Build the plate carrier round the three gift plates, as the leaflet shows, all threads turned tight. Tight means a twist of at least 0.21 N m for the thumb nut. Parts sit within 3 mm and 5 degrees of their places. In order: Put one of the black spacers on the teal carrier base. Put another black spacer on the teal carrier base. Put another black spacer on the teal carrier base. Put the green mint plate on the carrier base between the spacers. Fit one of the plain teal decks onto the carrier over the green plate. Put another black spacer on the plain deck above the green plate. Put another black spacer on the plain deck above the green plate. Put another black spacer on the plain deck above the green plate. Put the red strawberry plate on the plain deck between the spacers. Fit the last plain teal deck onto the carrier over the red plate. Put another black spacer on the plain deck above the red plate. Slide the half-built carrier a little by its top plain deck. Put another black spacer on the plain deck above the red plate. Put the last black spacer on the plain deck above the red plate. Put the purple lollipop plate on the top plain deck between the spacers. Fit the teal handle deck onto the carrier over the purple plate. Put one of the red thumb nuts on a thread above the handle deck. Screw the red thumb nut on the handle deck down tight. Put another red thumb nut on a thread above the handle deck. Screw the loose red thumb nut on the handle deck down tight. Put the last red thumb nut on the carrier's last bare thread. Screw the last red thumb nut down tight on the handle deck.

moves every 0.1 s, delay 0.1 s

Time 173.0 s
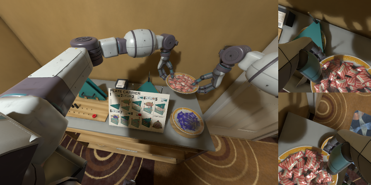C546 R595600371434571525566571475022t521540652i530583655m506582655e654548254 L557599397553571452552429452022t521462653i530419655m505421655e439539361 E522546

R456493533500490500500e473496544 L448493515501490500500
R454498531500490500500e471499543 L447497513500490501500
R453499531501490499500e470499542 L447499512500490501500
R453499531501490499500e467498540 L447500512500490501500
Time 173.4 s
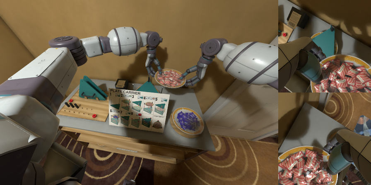C545 R577598384431571514569571485022t521540652i530583655m506582655e643546273 L535597404559571461558429460022t521462653i530419655m505421655e420538358 E522546

R453500530500489499500e464498540 L447500511500490501500
R452499530500489499500e461498539 L448499511500490500500
R452504529500490500500e460500537 L448504510500490501500
R456513527501491500500e461504532 L453513510500490501500
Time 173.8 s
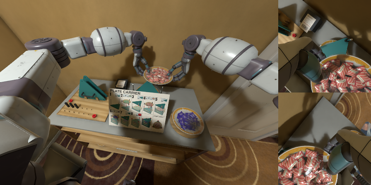C545 R557599397429571502570571496022t521540652i530583655m506582655e627545290 L512597409565570471563429469022t521462653i530419655m505421655e401538352 E522546

R463524523501493499500 L461525508500492501500
R476539515501496499500t502507498m501493497 L475539505500495501500
R488549507501498499500 L489549502
R497552502e492524501 L498552500t503489497m501508497e502517500
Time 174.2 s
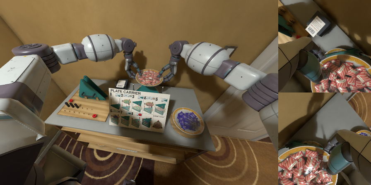C545 R544611405429571496571571503022t521540652i530583655m506581655e613550301 L498610413567570477566429476022t521462653i530419655m505421655e391542346 E522546

R500549500e494521499 L501549499e504514501
R500541499e495519499 L501541499
R498534498e495517499 L500535498
R498523499e496511500 L500523499
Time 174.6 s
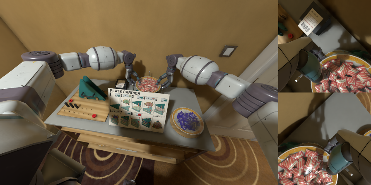C546 R543631405429570496570571504022t521540652i530583655m506581655e609560301 L497630413567571477566429476022t522462653i530419655m506421655e391549346 E522546

R499512500 L500512499
R499507499 L501506499
L501503499
hold
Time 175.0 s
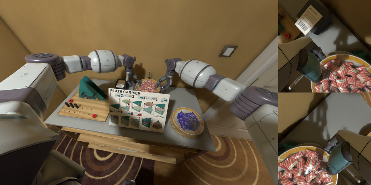C546 R543637405429571496570571504022t521540652i530583655m506581655e609564301 L497635413567571477566429476022t522462653i530419655m506421655e392552347 E522546

hold
hold
R499501500499500499500 L500502499
R499503500 L500504499499500500500
R498505500498500499500 L500506500498499500500
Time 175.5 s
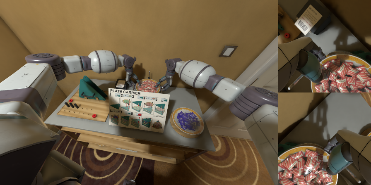C545 R543637405429571496571571503022t521540652i530583655m506581654e608564301 L497636413567571478566429476022t522462653i530419655m506421655e392552347 E522546

R498506500498500499500 L500507500498499500500
R499506500 L500506500
R499505500 L500505500
R499503499 L500503500500500501500
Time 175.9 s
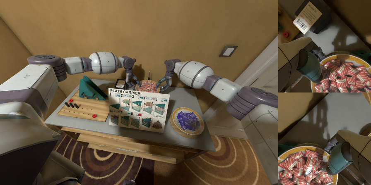C546 R543640405429571494571571502022t521540652i530583655m506581654e607565302 L497639413568569476566428478022t522462653i530419655m506421655e393553346 E522546

R499502499 L501502500
hold
Rt503507499i499490497
hold
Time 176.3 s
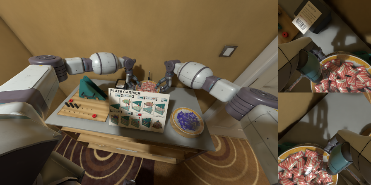C545 R543641405429571495571571502022t522540652i530583655m506581654e606566302 L497640413568570476566428478022t522462653i530419655m506421655e394554347 E522546

R499500500499500499500
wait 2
Rt502506499i500493498m500496498 Lt501492498i500508498m500505498
Rt501502499i500498499m500498499 Lt500497499i500503499m500502499
Rt500499500i500501500m500501500 Lt500501500i500499500m500499500
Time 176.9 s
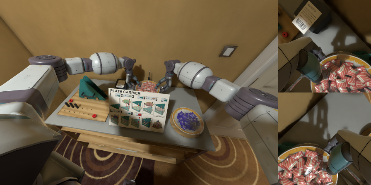C545 R543641405429571494571571502022t521539653i530583655m506581654e606566302 L497640413568570476566428478022t522463653i530419655m506421655e394554347 E522546

hold
Rt500498500 Lt500501500i500499500m500499500
Ri500501500m500501500 L500501499i500499500m500499500
R500501500500500500500t500496501i500502500m500503500 Lt500504500i500497500m500497500
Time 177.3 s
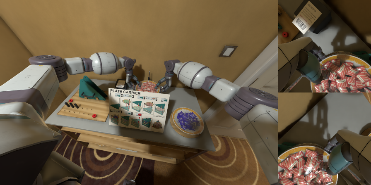C545 R543641405430571494571570502025t521538652i530585655m506583655e606566302 L497640413568570476566428478025t522464652i530417655m506419655e394554347 E522546

Rt500489501i500507500m500507500 Lt500509501i500494500m500492500
Rt500486501i500507500m500507500 Lt500513501i500493500m500491500
Rt501487501i500504500m500504500 Lt500512500m500494499
Rt500496500i500499500 Lt500505500
